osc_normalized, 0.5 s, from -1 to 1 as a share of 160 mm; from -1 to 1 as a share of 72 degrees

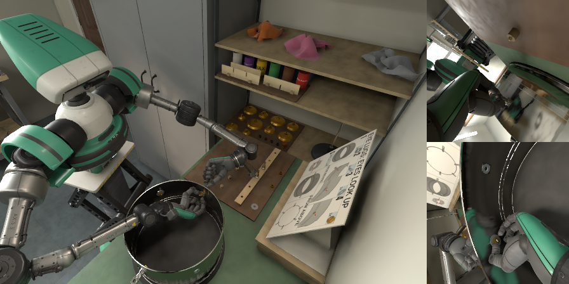R 458 -40 112, 22 97 0, 58 -14 -80, 10, tips 18 29 107, 17 65 108, 6 43 74, -10 40 66, -22 39 59. L 469 0 116, -23 -97 0, 88 -21 42, 0, tips 16 -39 125, 16 -54 125, 7 -45 63, -10 -43 56, -22 -42 51. Base. Camera 652 -504 833, -22 70 -68, 95 30 0

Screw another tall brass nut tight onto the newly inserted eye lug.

[0.000, -0.002, 0.004, 0.039, 0.181, 0.000, 0.79, 0.000, 0.000, 0.000, 0.000, 0.000, 0.000, 0.000, 0.000, 0.000, 0.000, 0.000, 0.000, 0.000, 0.000, 0.000, 0.000, 0.000, 0.000, 0.000, 0.000, 0.000, 0.99, 0.000, 0.000, 0.000, 0.000, 0.000, 0.000, 0.000, 0.000, 0.000, 0.000, 0.000, 0.000, 0.006, 0.006, 0.001, 0.000, 0.000, 0.000]
